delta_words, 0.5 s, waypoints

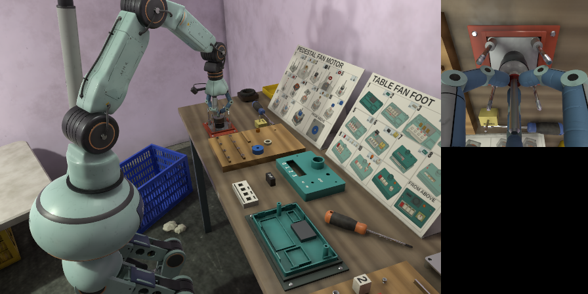R -61 563 1248, -2 100 0, 23 0 97, 14, tips 0 -16 133, 13 7 133, -12 6 133. Base. Camera 633, -5 50 87, 100 9 0

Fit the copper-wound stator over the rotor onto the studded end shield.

R up 34 open 13t500495500i505503500m494504500
